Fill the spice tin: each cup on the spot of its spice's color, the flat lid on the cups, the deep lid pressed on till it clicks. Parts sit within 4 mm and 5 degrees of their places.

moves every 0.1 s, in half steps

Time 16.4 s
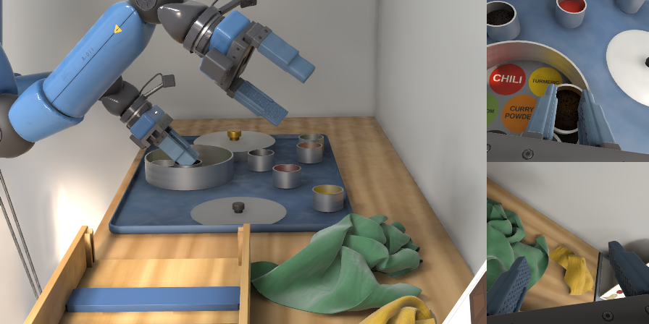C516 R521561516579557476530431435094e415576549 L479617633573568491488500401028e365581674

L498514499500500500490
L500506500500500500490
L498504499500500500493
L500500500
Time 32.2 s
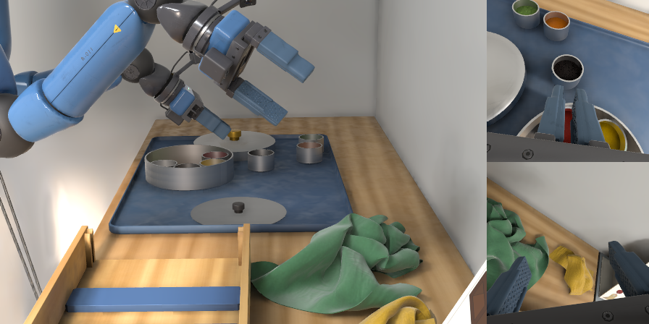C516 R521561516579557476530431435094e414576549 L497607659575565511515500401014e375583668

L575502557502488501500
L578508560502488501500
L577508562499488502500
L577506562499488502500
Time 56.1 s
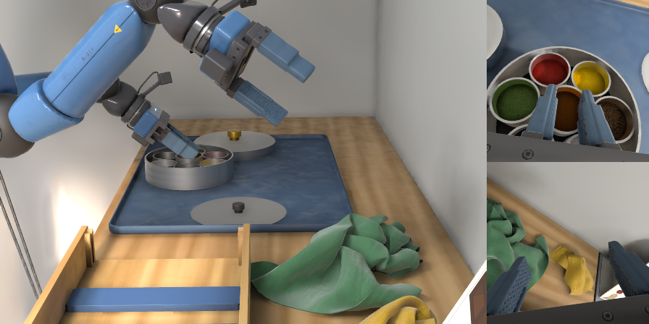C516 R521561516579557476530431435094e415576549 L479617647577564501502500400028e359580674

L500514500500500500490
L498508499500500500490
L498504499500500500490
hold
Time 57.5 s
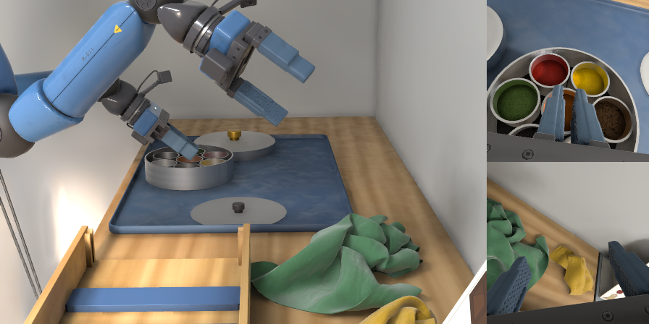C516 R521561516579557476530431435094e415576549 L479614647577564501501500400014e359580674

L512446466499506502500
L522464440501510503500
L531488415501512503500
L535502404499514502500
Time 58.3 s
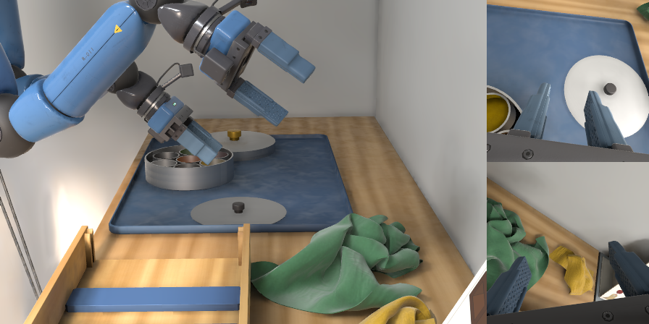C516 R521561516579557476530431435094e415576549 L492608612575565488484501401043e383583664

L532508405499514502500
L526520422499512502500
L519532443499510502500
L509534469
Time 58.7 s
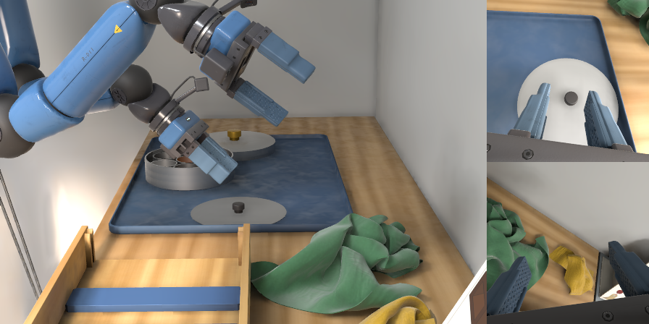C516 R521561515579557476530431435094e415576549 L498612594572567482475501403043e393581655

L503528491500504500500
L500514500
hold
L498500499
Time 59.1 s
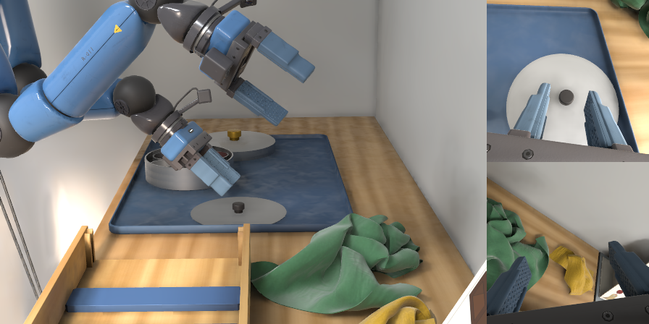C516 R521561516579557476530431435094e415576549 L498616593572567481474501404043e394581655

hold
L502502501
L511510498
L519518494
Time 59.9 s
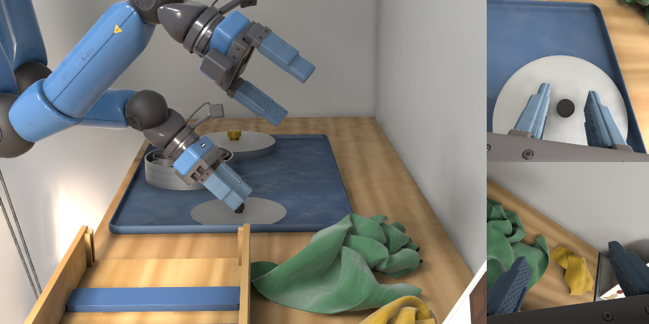C516 R521561516579557476530431435094e415576549 L504623591572567481474501404043e398580652

L503510499498500499460
L500504500500500500460
hold
L500500500500502500467
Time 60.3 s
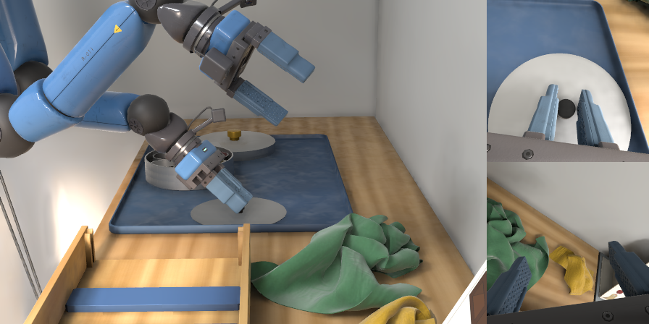C516 R521561516579557476530431435094e415576549 L504624591572567480474500404021e399579652

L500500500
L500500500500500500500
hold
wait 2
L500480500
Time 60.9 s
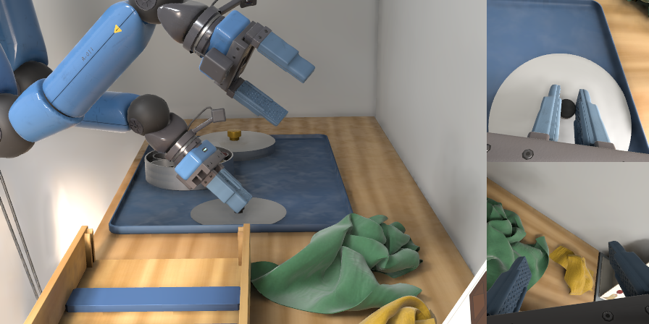C516 R521561516579557476530431435094e414576549 L504624591572567480473500404020e399579652

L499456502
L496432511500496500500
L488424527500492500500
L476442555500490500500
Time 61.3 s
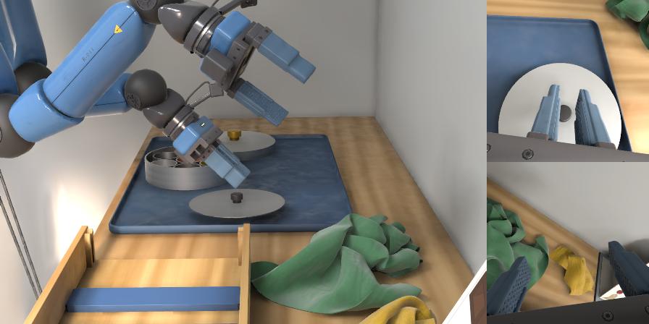C516 R522561515579557476530431435094e415576549 L503611594572567482476500403017e397580653

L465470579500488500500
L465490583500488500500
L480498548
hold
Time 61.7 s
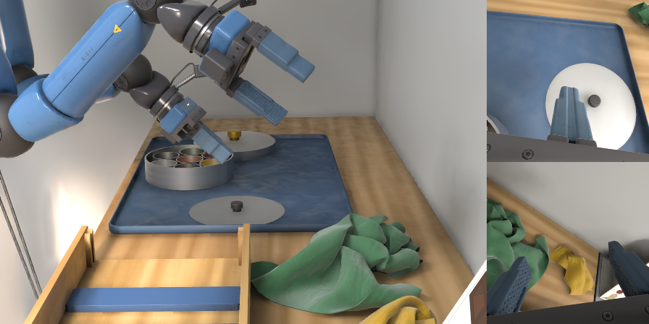C516 R521561516579557476530430435094e415576549 L496607609573567487483500402000e388582661

hold
L502510482500506500540
L502522465500512500540
L503532452500516500540
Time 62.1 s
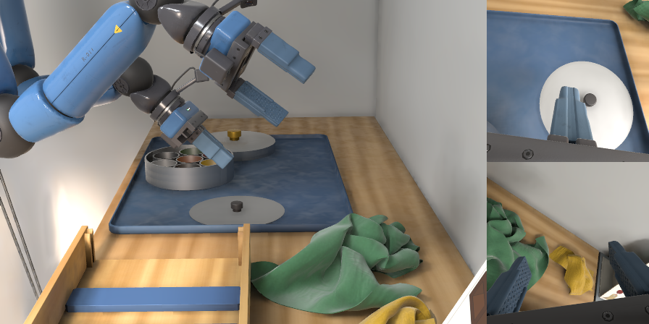C516 R521561515579557476530431435094e415576549 L497609605573567484478500402000e389582660

L503534446500518500540
L502528454501516498540
L501518468500510500528
L500508487500504500500
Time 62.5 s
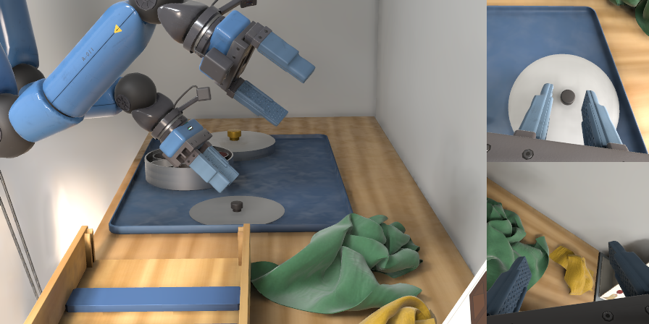C516 R521561516579557476530431435094e415576549 L498616595571567476468500405043e392581657

L499500497500502500500
hold
hold
L511510498
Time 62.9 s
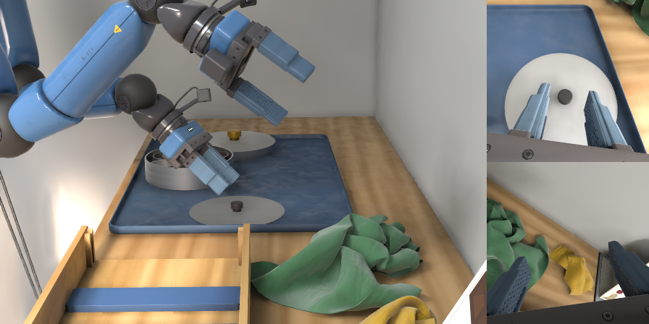C516 R521561516579557476530431435094e415576549 L497616595570567476467500406043e392581657

L522522493
L524526492
L522526493
L515522495
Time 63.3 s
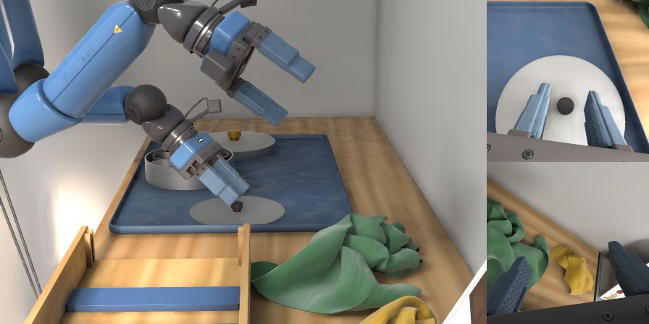C516 R521561515579557476530431435094e414576549 L502621593570567476467500406043e396580654

L507518498500500500460
L503510499500500500460
L500504500500500500460
L500500500500500500464
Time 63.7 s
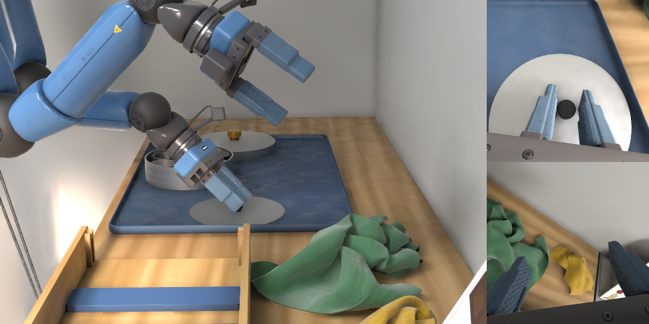C516 R521561516579557476530431435094e415576549 L504624593570567476467500406021e397580654

L500500500
hold
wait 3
L500480500
L499458502
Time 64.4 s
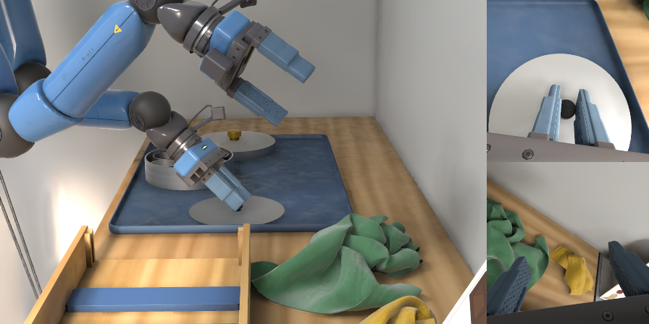C516 R521561516579557476530431435094e414576549 L503623593570567476467500406021e397580654

L497434509500496500500
L489424524501490498500
L477440551501486498500
L465466577500486500500
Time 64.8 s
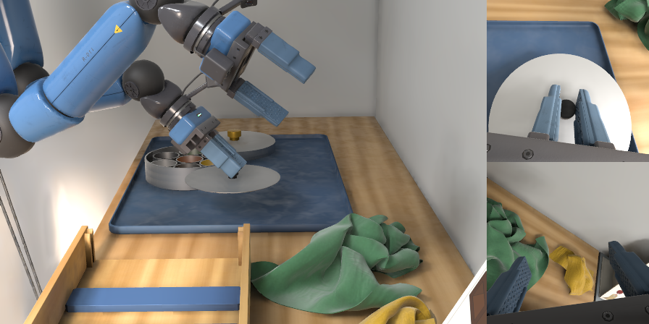C516 R522561515579557476530431435094e415576549 L501609599572567480473501404021e394581656

L460486592498486499500
L457498599498484499500
L457502601500482500500
L457502599502482501500
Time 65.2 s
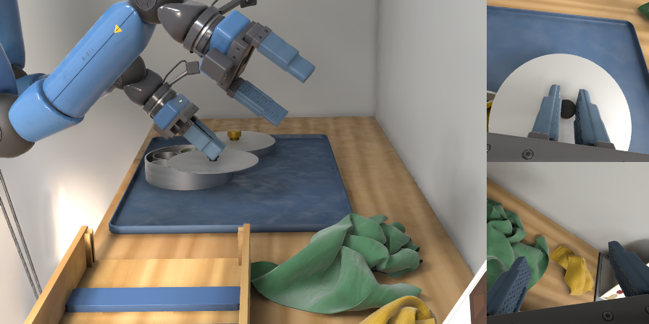C516 R521561516579557476530431435094e415576549 L492607620574567488485499401021e380583666

L457502599503484499500
L457502599501484498500
L461504588500484500500
L468508571500488500500
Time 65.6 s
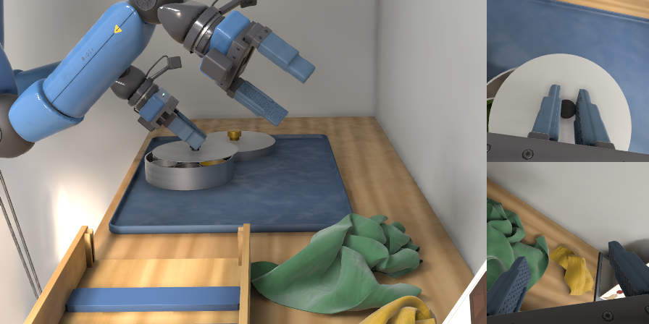C516 R521561516579557476530431435094e415576549 L482608641575567497496500400021e365582673

L479516546500492500500
L490520522500494500500
L497512508
hold
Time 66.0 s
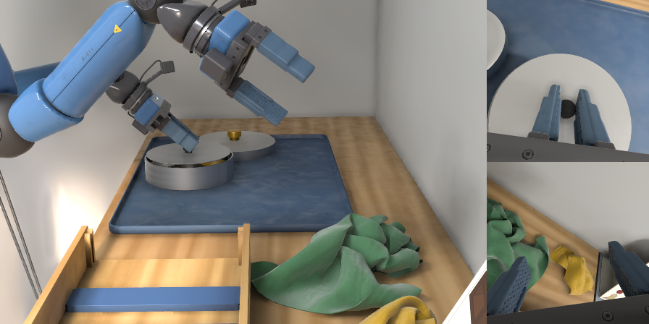C516 R521561516579557476530431435094e414576549 L479611648575567501501500400021e360581674

hold
hold
L500500500
hold
L500502500
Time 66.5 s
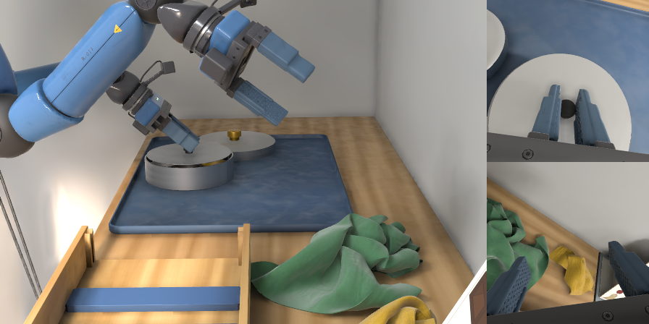C516 R521561516579557476530431435094e415576549 L479611648575567501501500400021e361581673

L500506500
L500508500
L497506501
L497506501
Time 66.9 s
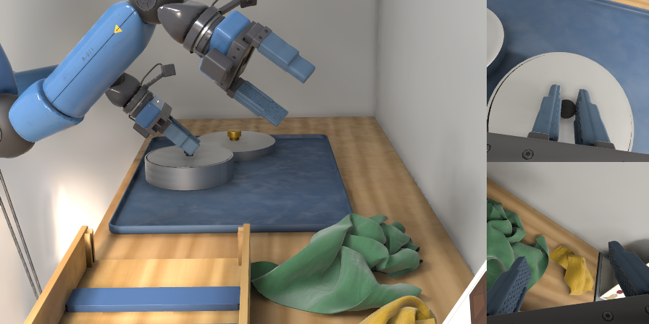C516 R521561516579557476530431435094e415576549 L480613648575567501501500400021e360581673

L500508500
L500506500500500500512
L500502500
hold
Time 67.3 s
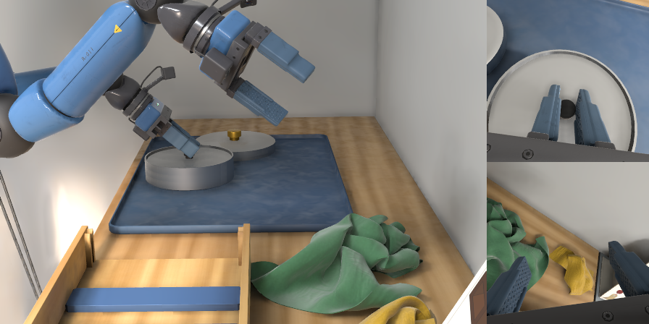C516 R521561516579557476530431435094e415576549 L479614648575567501501500400028e360581674

hold
hold
hold
L500480500500498500500
L502460505501496498520
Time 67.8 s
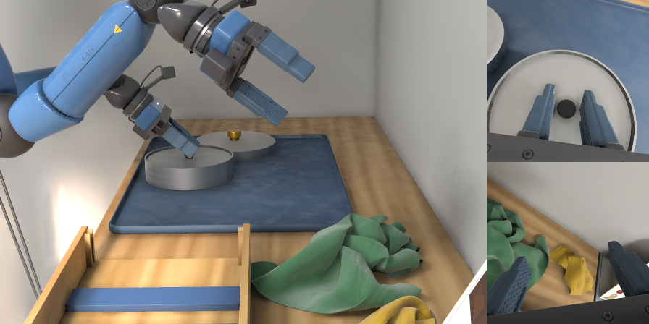C516 R521561516579557476530431435094e414576549 L479612648575567501502500400033e360581674

L507454526501492498500
L516458550501486498500
L524476575501480498500
L531496595501476498500
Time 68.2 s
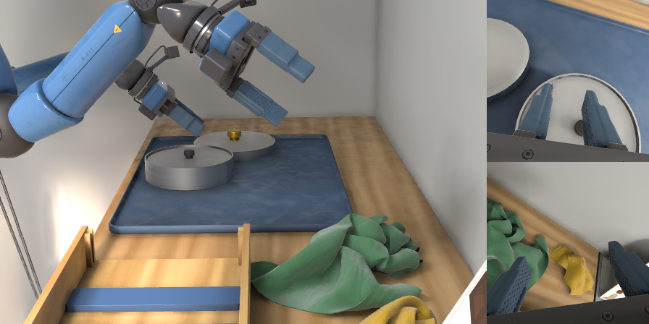C516 R521561516579557476530431435094e414576549 L483604658575565509512500401044e362581671

L534502604501472498500
L534504606501472496500
L534504606501474496500
L532506603503474499500
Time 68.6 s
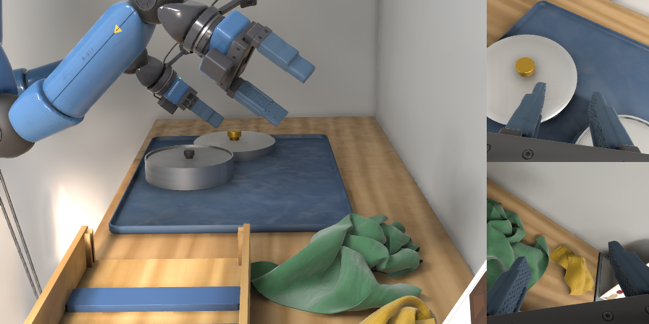C516 R521561516579557476530431435094e414576549 L490605681573564524531500405053e369582667

L528508591503476499500
L523510577501480496500
L514516550501486498500
L506518524500490500500
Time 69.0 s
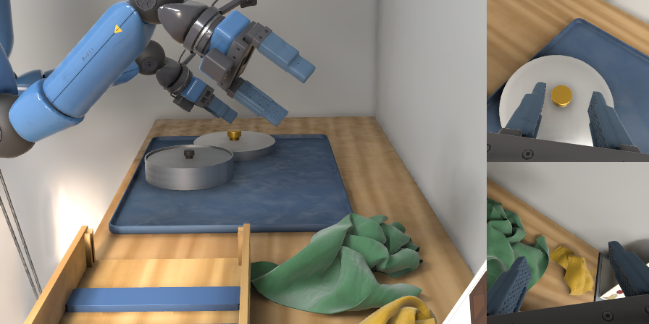C516 R521561516579557476530431435094e415576549 L495608698570563534544500410053e376583666

L503510510
hold
hold
hold
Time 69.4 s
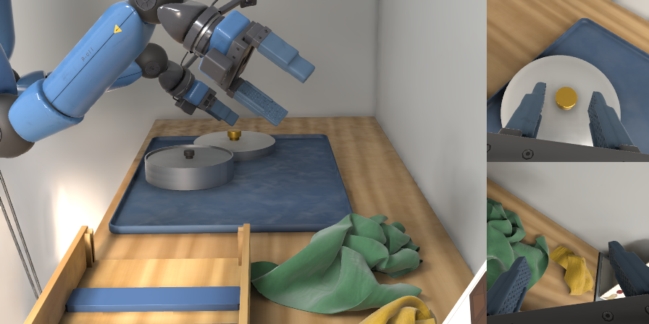C516 R521561516579557476530431435094e415576549 L496609699569563536547500411053e377583666

L509512503
L518522509
L520526509
L520526509
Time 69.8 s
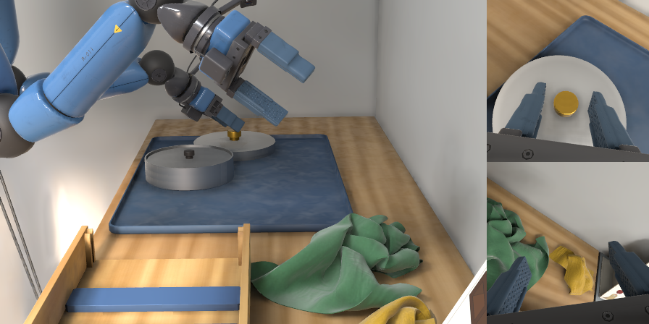C516 R521561516579557476530431435094e414576549 L500614701569563536547500411053e380583667

L514522507
L508518503503500499465
L504510501
L502504501500500500500
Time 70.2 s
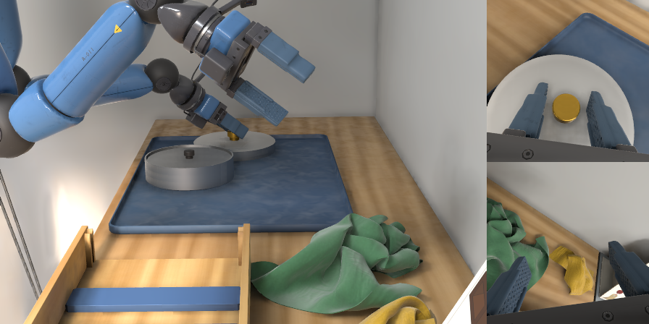C516 R521561516579557476530431435094e415576549 L501617701569562537547501412041e382583667

hold
hold
hold
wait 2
L498482499
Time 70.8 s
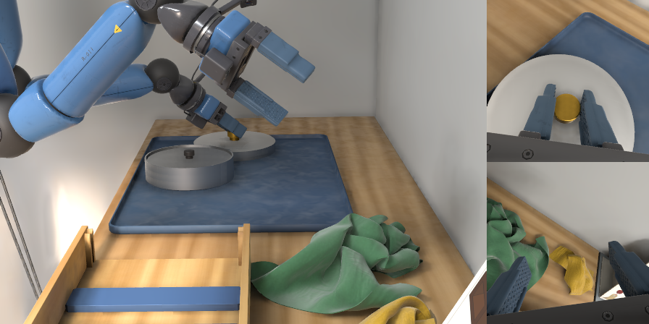C516 R521561516579557476530431435094e415576549 L501617701569562537547500412031e382583667

L498462499
L499434496500504500500
L498418489500508500500
L488426470501510498500
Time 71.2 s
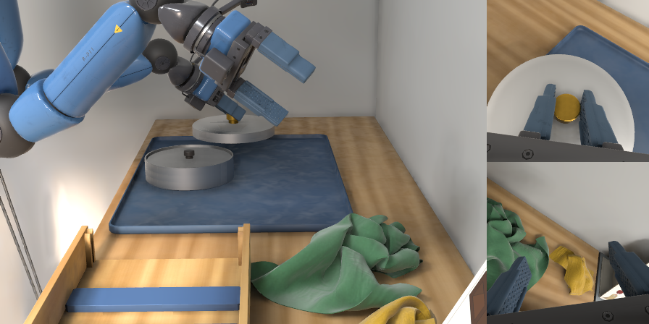C516 R521561516579557476530431435094e415576549 L501605700570563534544500410031e382583667

L478446449501510498500
L469470427500512500500
L464490412500514500500
L462500407500514500500
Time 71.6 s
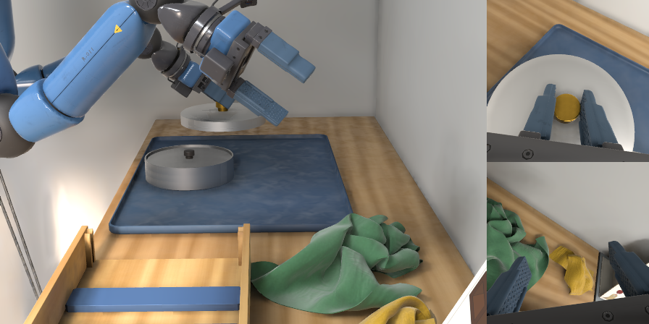C516 R521561516579557476530431435094e415576549 L495597685573563528536501407031e375583667

L462502407500514500500
L462502407498514499500
L460502406498514499500
L462502407500514500500
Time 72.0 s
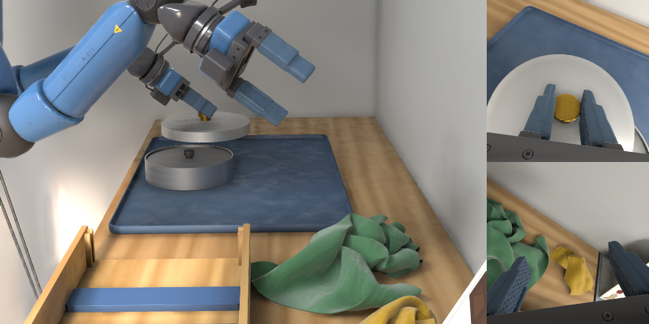C516 R521561516579557476530431435094e415576549 L486598665575563520526500403031e366582670

L463506414500514500500
L472514430498512499500
L480526450500510500500
L489528472500508500500
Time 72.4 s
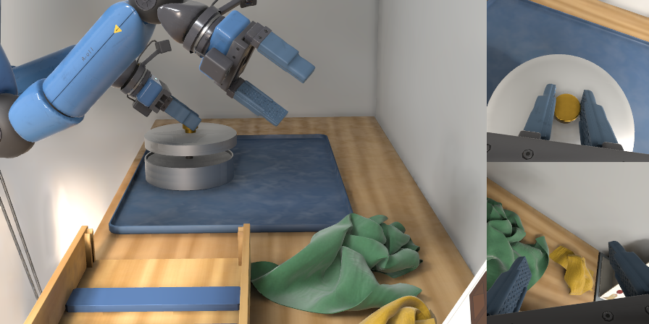C516 R521561516579557476530431435094e415576549 L480601649577563514517501402031e364581674

L495524490
L498514499
hold
hold
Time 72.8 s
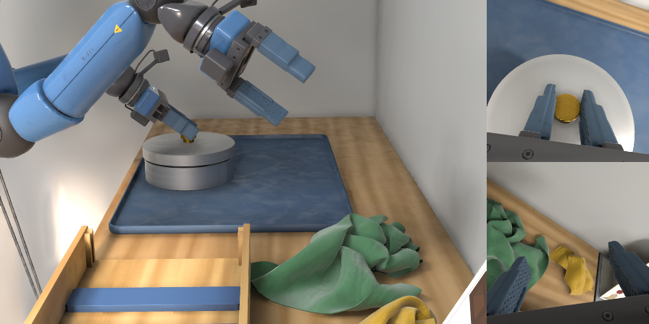C516 R521561516579557476530431435094e415576549 L479605648577563512516500401031e363581675

hold
L503500499499500502500
L506502500498500506500
L506504500
L502504501501500503500
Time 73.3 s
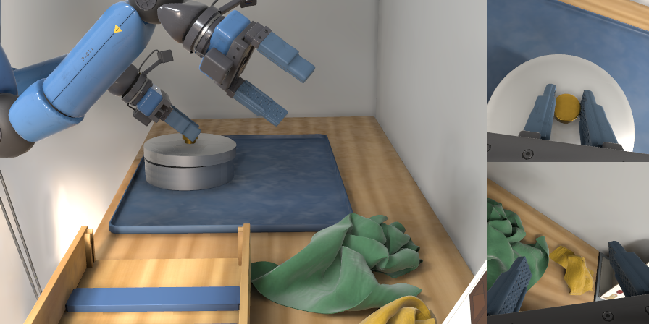C516 R521561516579557476530431435094e414576549 L480605648575565512515500401031e364581674

L496504501
L494502500
L494504500499500497500
L496504499500500494500
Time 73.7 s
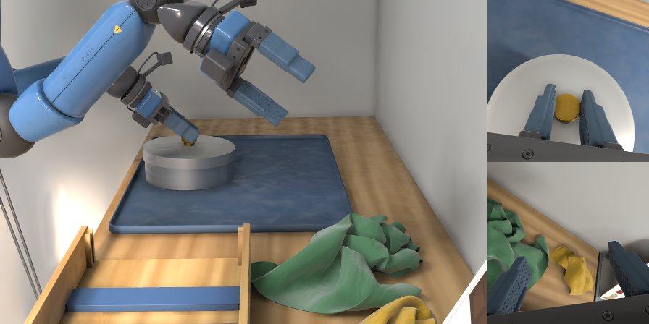C516 R521561516579557476530431435094e415576549 L479607648575565512516500401031e363581674

L498506499
L500508500
L498506499500500500500
L500506500
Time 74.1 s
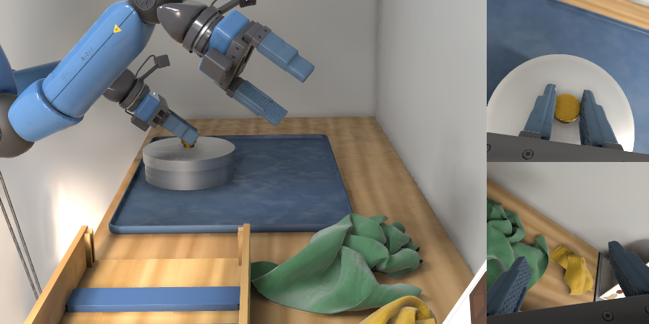C516 R521561516579557476530431435094e414576549 L479607648577562512516500401031e362581675

L500506500
hold
L500508500
L500512500
L500518500
L500524500
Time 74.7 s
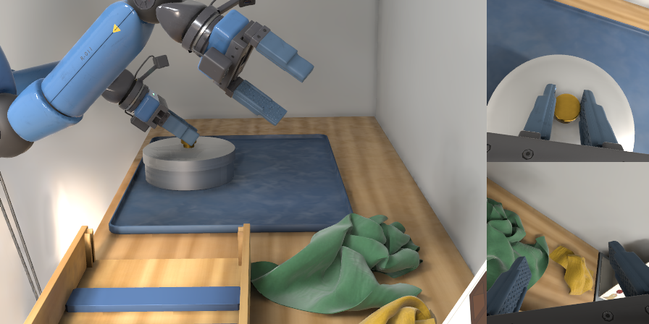C516 R521561516579557476530430435094e414576549 L479607648578561513516500401031e362581675

L500530500
L500536500
L499540502
L500540500
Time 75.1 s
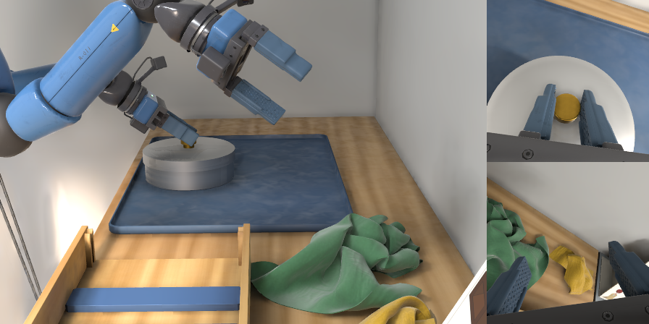C516 R520560516579557476530430435094e414576549 L479607648579560513516500401031e362581675

hold
hold
L500528500
L500518500
L500508500
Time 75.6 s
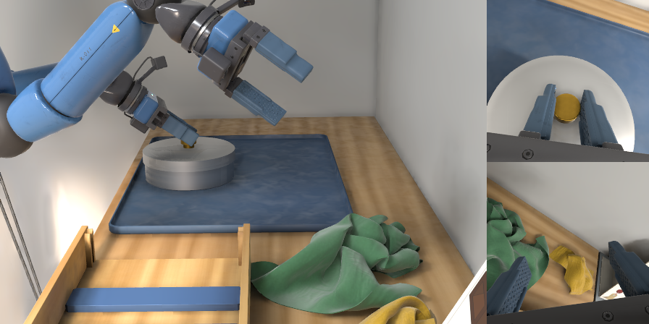C516 R521561516579557476530431435094e414576549 L479607648579561513516500401031e362581675

L500500500
L500498500
hold
hold
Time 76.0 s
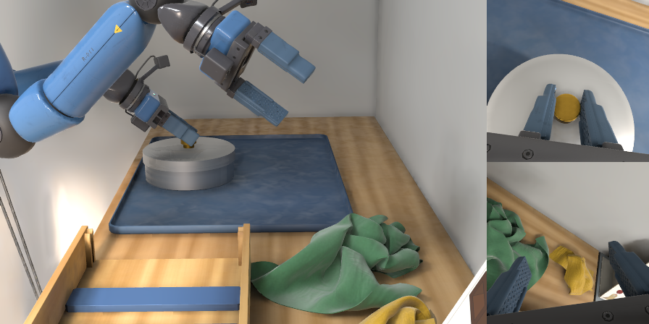C516 R521561515579557476530431435094e415576549 L479607648577563512516500401031e362581675

hold
L501498498500500500516
hold
hold
hold
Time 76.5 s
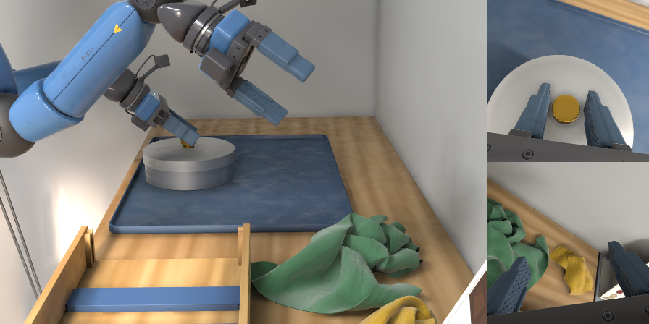C516 R521561516579557476530431435094e415576549 L479607648577563512516500401047e363581675

L497498501
L496484501
L492464499
L480440497
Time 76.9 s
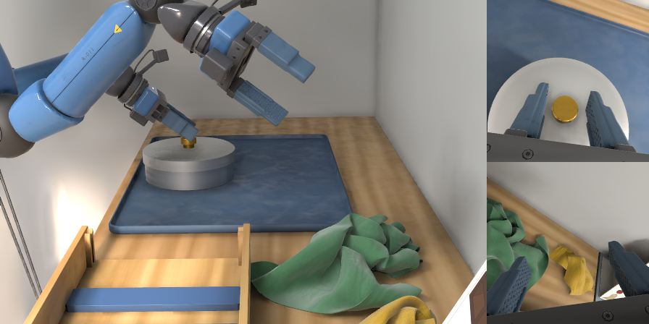C516 R521561516579557476530431435094e415576549 L478603648577563512516500401047e363581675

L468426495
L465430496
L469442497
L478458496
